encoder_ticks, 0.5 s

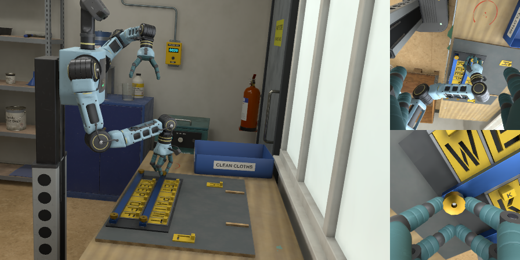R joints 7 1 -21 100 8 -109 154, 393 -110 53, -8 4 -100, -65 -76 2, 20, tips 19 -19 131, 19 17 131, -19 6 127, -19 -6 127. L joints 149 66 -114 133 -44 80 64, 302 141 444, -1 -34 -94, 100 0 -1, 112, tips 19 66 131, 19 -66 131, -19 -66 131, -19 66 131. Torso joints 846. Base. Camera 330 -1801 652, 12 97 -23, 99 -10 7
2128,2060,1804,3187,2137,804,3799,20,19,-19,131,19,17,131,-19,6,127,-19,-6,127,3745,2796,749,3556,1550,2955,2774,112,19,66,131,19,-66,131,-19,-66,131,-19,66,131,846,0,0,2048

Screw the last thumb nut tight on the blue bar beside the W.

2135,2077,1792,3189,2158,801,3742,35,19,-28,131,19,26,131,-19,19,129,-19,-19,129,3744,2795,749,3556,1550,2955,2774,112,19,66,131,19,-66,131,-19,-66,131,-19,66,131,846,0,0,2048
